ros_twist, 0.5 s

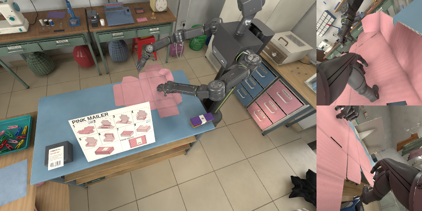R 693 -212 846, 51 18 -84, 41 81 42, 25, tips 13 13 90, 13 65 91, 5 36 62, -8 34 56, -18 33 50. L 565 40 827, 0 0 -100, -25 97 0, 38, tips 13 -5 96, 13 -74 97, 6 -37 62, -9 -34 56, -18 -33 50. Base. Camera 870 713 1777, -21 -50 -84, -95 30 6

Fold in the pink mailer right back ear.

right_twist: {linear: {x: 0.003, y: 0.047, z: -0.043}, angular: {x: 0.00, y: 0.00, z: 0.00}}
right_gripper: {position: 0.026}
right_thumb: {thumb_x: 0.000, thumb_y: 0.000, thumb_z: 0.000}
right_index: {index_x: 0.000, index_y: 0.000, index_z: 0.000}
right_middle: {middle_x: 0.000, middle_y: 0.000, middle_z: 0.000}
right_ring: {ring_x: 0.000, ring_y: 0.000, ring_z: 0.000}
right_little: {little_x: 0.000, little_y: 0.000, little_z: 0.000}
left_twist: {linear: {x: 0.000, y: 0.000, z: 0.000}, angular: {x: 0.00, y: 0.00, z: 0.00}}
left_gripper: {position: 0.039}
left_thumb: {thumb_x: 0.000, thumb_y: 0.000, thumb_z: 0.000}
left_index: {index_x: 0.000, index_y: -0.002, index_z: -0.002}
left_middle: {middle_x: 0.000, middle_y: 0.000, middle_z: 0.000}
left_ring: {ring_x: 0.000, ring_y: 0.000, ring_z: 0.000}
left_little: {little_x: 0.000, little_y: 0.000, little_z: 0.000}
cmd_vel: {linear: {x: 0.000, y: 0.000}, angular: {z: 0.000}}
